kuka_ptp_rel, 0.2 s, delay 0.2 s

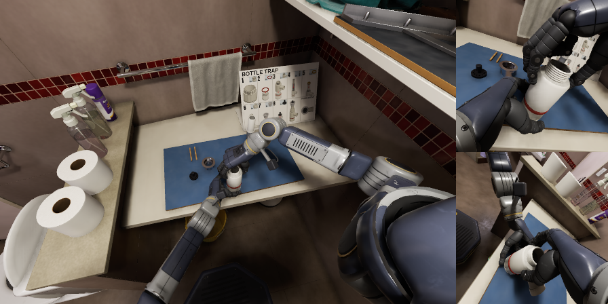R joints 54 61 -93 89 91 -64 -59, 449 -130 925, 3 0 -100, 6 100 0, 52, tips 14 12 124, 23 79 125, 6 79 125, -10 43 56, -22 42 51. L joints 78 -3 -116 76 -25 -14 92, 449 -129 838, 21 -81 -55, -97 -25 0, 66, tips 15 -6 124, 24 -88 125, 6 -87 125, -10 -40 66, -22 -39 60. Torso joints 666. Base. Head -14 52. Camera 106 -20 1520, 60 -15 -79, -24 -97 0

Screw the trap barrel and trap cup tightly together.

R: PTP_REL {A1 -9.68, A2 3.66, A3 0.32, A4 -10.11, A5 4.10, A6 -11.79, A7 -20.04}
R: GRIP(36.6)
L: PTP_REL {A1 -0.13, A2 0.09, A3 -0.03, A4 0.25, A5 -0.05, A6 -0.23, A7 0.15}
L: GRIP(66.5)
SET_torso({t1 -0.9})
